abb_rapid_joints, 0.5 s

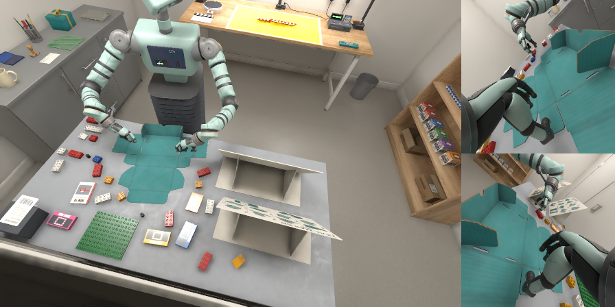R joints 47 41 -25 95 99 -84 -4, 538 -130 885, 4 12 -99, 40 91 12, 30, tips 13 10 93, 13 69 94, 5 37 62. L joints 48 33 -16 79 108 -97 -23, 564 154 866, 3 -14 -99, -21 97 -15, 31, tips 13 -10 92, 13 -69 94, 5 -37 62. Torso joints 219. Base. Camera 1166 348 1741, -57 3 -82, -5 100 7
T_ROB_R: MoveAbsJ [46.5,40.7,-24.8,95.4,99.2,-83.9,-3.9], vmax, fine, tool0;
T_ROB_R: g_MoveTo 30.2;
T_ROB_R: Set_thumb [12.9,10.2,92.7];
T_ROB_R: Set_index [12.9,69.1,94.1];
T_ROB_R: Set_middle [5.0,37.0,62.0];
T_ROB_L: MoveAbsJ [48.3,33.2,-16.0,79.1,108.0,-97.2,-22.6], vmax, fine, tool0;
T_ROB_L: g_MoveTo 30.5;
T_ROB_L: Set_thumb [12.9,-9.7,92.0];
T_ROB_L: Set_index [12.5,-69.1,94.1];
T_ROB_L: Set_middle [5.3,-36.5,62.2];
Set_torso [219.2];
Set_base [0.0,0.0,0.0];

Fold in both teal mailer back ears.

T_ROB_R: MoveAbsJ [54.4,32.3,-23.5,62.2,115.0,-92.9,-40.8], vmax, fine, tool0;
T_ROB_R: g_MoveTo 26.0;
T_ROB_R: Set_thumb [12.9,14.0,90.9];
T_ROB_R: Set_index [13.1,63.5,90.9];
T_ROB_R: Set_middle [5.0,37.3,61.8];
T_ROB_L: MoveAbsJ [50.9,29.6,-15.0,64.9,110.0,-98.4,-37.3], vmax, fine, tool0;
T_ROB_L: g_MoveTo 27.5;
T_ROB_L: Set_thumb [12.9,-12.5,90.5];
T_ROB_L: Set_index [12.8,-66.1,91.2];
T_ROB_L: Set_middle [5.8,-36.5,62.3];
Set_base [0.0,0.1,0.0];
